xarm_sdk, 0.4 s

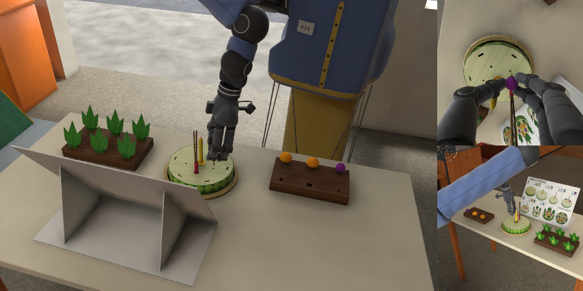R 756 -68 907, 16 -13 -98, 71 71 3, 12, tips 0 -18 176, 15 18 178, -15 16 178. Base. Camera 1451 358 1542, -69 -41 -60, -52 85 2
arm.set_servo_cartesian([755.9, -68.1, 906.6, 178.5, 12.0, 134.6])
arm.set_gripper_position(69)
arm.move_thumb(0.0, -18.0, 175.9)
arm.move_index(15.2, 18.0, 177.9)
arm.move_middle(-15.2, 15.6, 177.9)
base.move(0.0, 0.0, 0.0)

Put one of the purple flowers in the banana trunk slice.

arm.set_servo_cartesian([755.2, -69.8, 903.7, 179.2, 12.5, 134.6])
arm.set_gripper_position(0)
arm.move_thumb(0.0, 5.1, 165.5)
arm.move_index(15.2, -0.9, 170.8)
arm.move_middle(-15.2, -3.3, 170.1)
